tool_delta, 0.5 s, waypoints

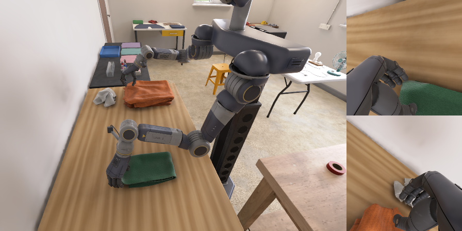R -271 524 979, -8 100 -2, -97 -9 -21, 30, tips 15 25 124, 21 69 125, 4 69 125, -12 70 122, -27 71 109. L -199 652 398, 14 97 18, 60 -23 77, 45, tips 15 -17 125, 21 -77 125, 4 -77 125, -12 -77 122, -28 -79 110. Base. Camera 1507, 2 62 78, 100 -4 0

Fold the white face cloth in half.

R500500500500500500499t500500500i500501500m500500500r500499500l500500500 L507533441517498524501t500500500i500500500m500500500r500500500l500500500 B500500500
